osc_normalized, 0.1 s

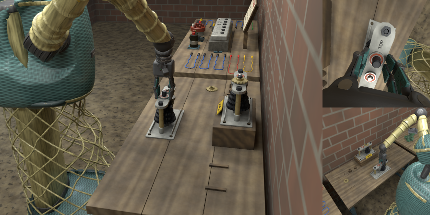R 545 -188 159, -1 0 -100, -99 14 1, 47. Base. Camera 663 -1577 784, -8 89 -44, 100 8 -3

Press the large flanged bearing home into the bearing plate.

[0.003, 0.001, 0.002, 0.000, 0.000, 0.000, 0.04, 0.000, 0.000, 0.000]
